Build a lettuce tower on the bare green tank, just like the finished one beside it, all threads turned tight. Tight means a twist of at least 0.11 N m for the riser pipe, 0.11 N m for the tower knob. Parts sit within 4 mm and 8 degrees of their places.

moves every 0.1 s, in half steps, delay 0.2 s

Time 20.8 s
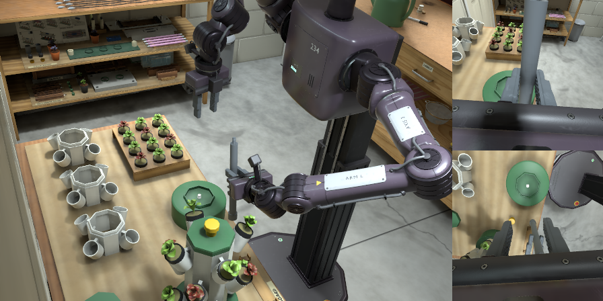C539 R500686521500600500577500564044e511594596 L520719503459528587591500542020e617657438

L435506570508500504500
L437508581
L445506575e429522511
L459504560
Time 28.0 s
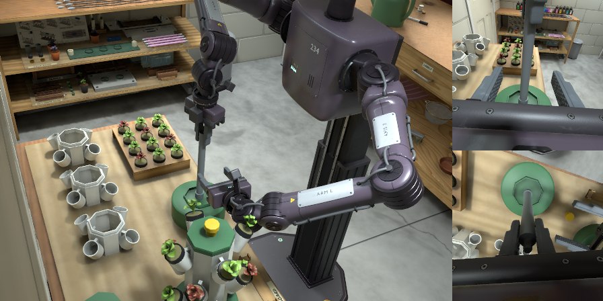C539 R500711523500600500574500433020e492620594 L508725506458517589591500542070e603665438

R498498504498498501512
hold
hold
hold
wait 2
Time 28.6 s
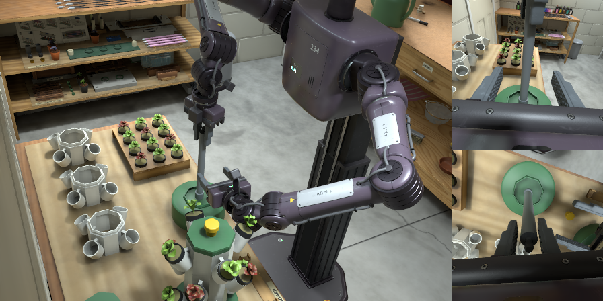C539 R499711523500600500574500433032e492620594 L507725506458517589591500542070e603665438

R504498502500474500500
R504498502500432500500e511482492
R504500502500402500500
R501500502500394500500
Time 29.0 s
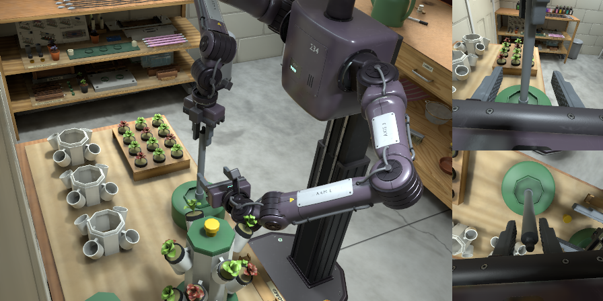C539 R500711523500600500588500453032e493618594 L507725506458517589591500542070e603665438

R501500504500392500500e516474491
R501498504500392500500
R502498503500394500500
R501498502498394501500e520476491
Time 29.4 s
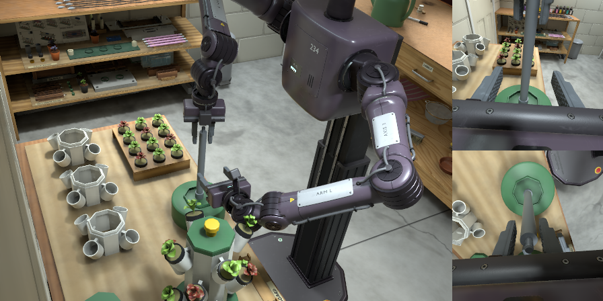C539 R500711523500600500594500533032e496612592 L507725506458517589591500542070e603665438

R500498503498392501500
R501498504500392500500
R502498503500394500500e522476487
R502498503498394501500
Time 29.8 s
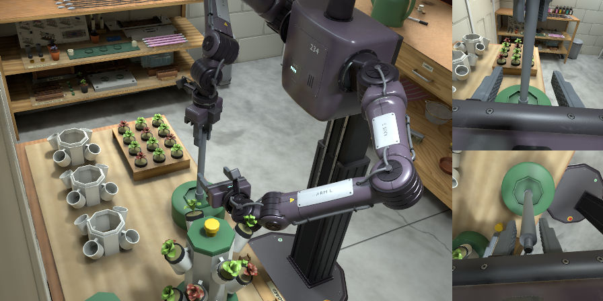C539 R500711523500600500541500591032e501607591 L508725506458517589591500542070e604665438

R502498503498392501500
R501500504500392500500e528478485 L502500503
R500500503500394500500
R501498502500394500500e513490491
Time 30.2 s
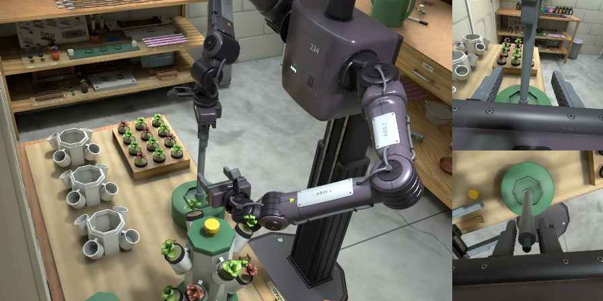C539 R500711523500600500460500592032e506601589 L508725506458517589591500542070e603665438

R502498503500392500500e498502497
R501498504500392500500e499502496
R501498504500394500500e500502497
R502498503498394501500e496504498
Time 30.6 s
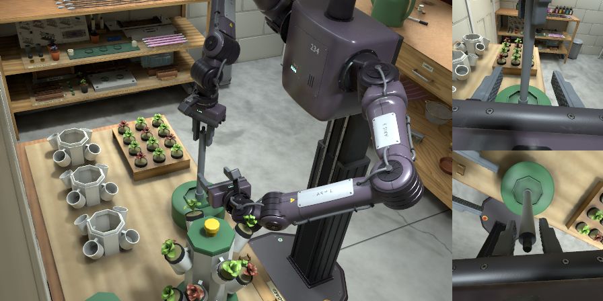C539 R500711523500600501406500534032e508599588 L508725506458517589591500542070e603665438

R502500503498394501500e499502496
R500500503500392500500e501502494
R500498503500392500500e497506495
R502498503500394500500e501502494
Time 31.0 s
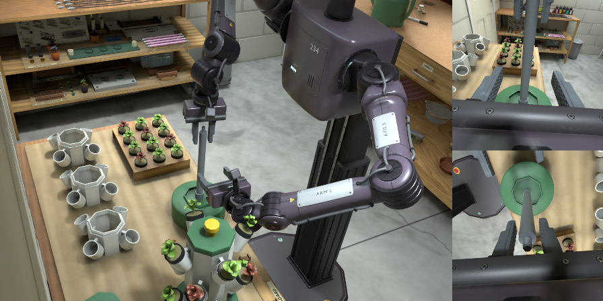C539 R500711523500600500411500454032e508599588 L508725506458517589591500542070e603665438

R502500503500392500500e501502494
R502500503500392500500e498506497
R501498502500394500500
R501498504500392500500e518488487
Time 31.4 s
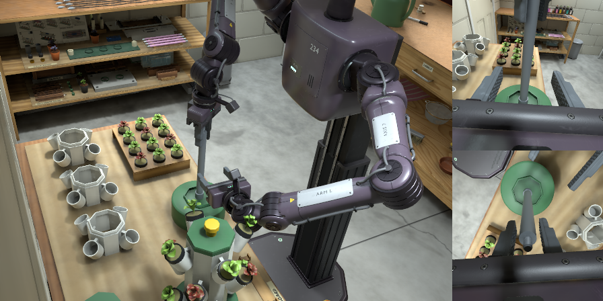C539 R500711522500600500473500404032e508599588 L508725506458517589591500542070e603665438

R502498503500416500500
R502498503500462500500
hold
R500500503500500500500
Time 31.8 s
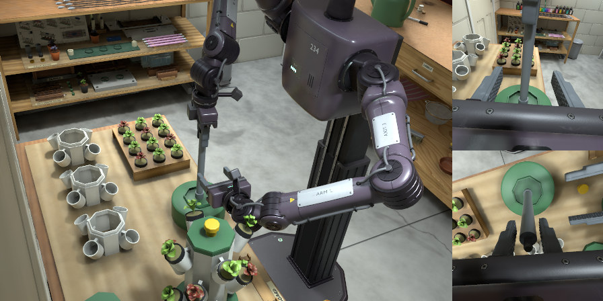C539 R500711522500600500530500405032e512597587 L508725506458517589591500542070e603665438

hold
hold
hold
R500498503
hold
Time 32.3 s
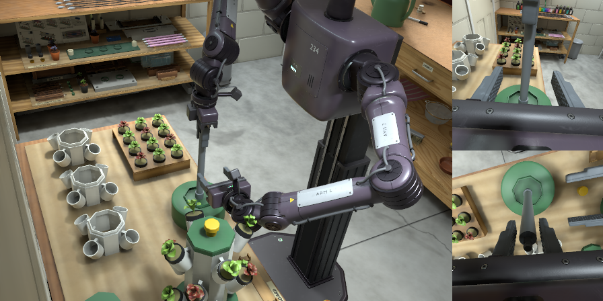C539 R500711522500600500530500405032e512597587 L508725506458517589591500542070e603665438

hold
hold
R502498503498500501468
hold
R501498502500500500500
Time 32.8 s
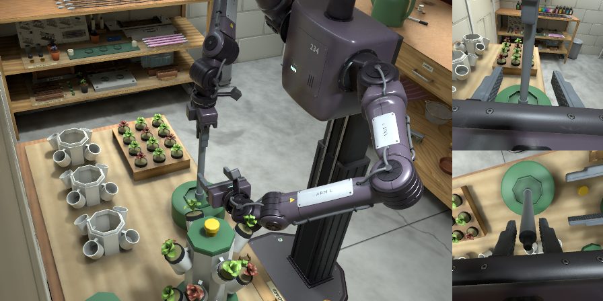C539 R499711522500600500530500405032e512597587 L508725506458517589591500542070e603665438

hold
hold
hold
hold
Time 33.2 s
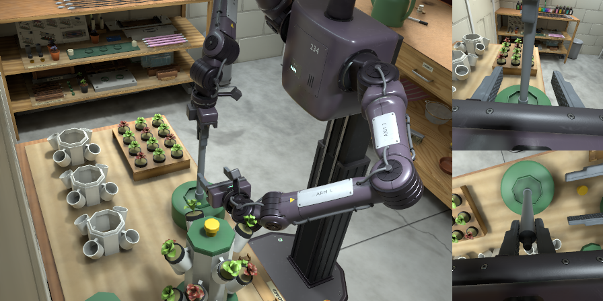C539 R499711522500600500530500405021e512597587 L508725506458517589591500542070e603665438

hold
R501500504500524500500
R501500504500568500500
R501500504500598500500
R502500503500606500500
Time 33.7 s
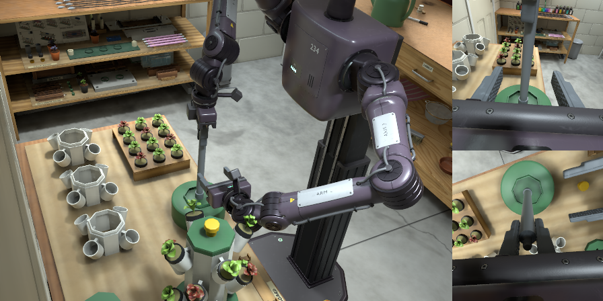C539 R499711522500600500506500400020e510598588 L508725506458517589591500542070e603665438

R501500502499608498500
R501500502499608498500
R501500502497608500500
R500500500497608500500
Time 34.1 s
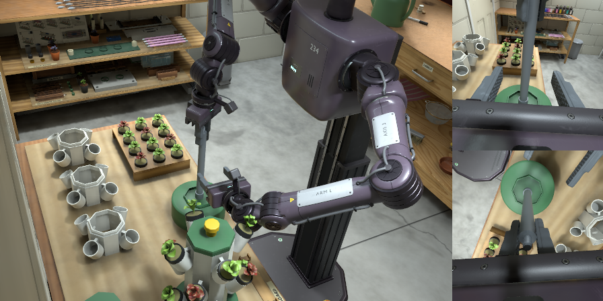C539 R499711523500600501431500427020e503604590 L508725506458517589591500542070e603665438

R500500500497608500500e480526502
R499500498498608501500
R499500498498608501500
R497500500498608501500
